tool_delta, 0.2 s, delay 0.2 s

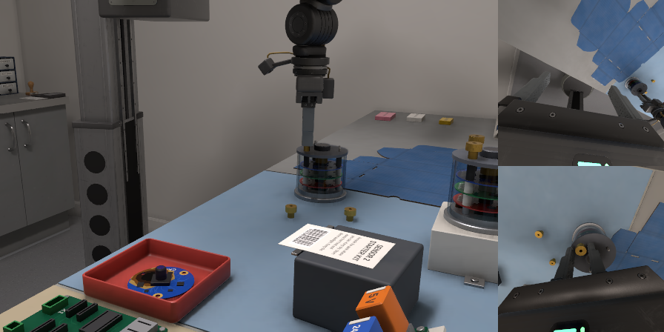R 113 190 920, 0 100 0, 12 0 99, 26. L 355 -118 1329, 0 100 0, -18 0 -98, 110. Base. Camera 1130, 0 26 97, 100 -1 0

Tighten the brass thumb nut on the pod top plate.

R500500500500500386500 L500500500 B500500500
